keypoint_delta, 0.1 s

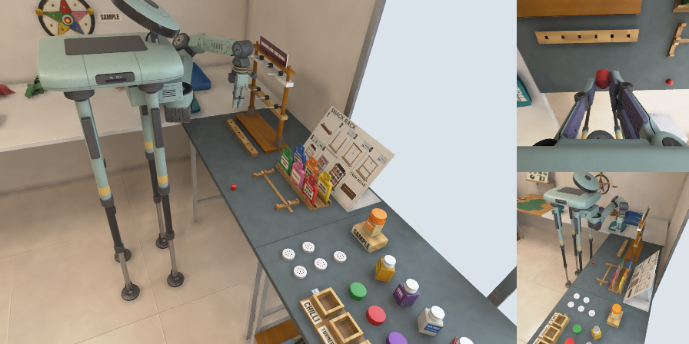R -37 726 1422, -6 100 -4, 41 -1 -91, 23. Base. Camera 1772, 6 62 78, 100 -9 0

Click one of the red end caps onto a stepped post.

R497488519514500471501499516 B500500500
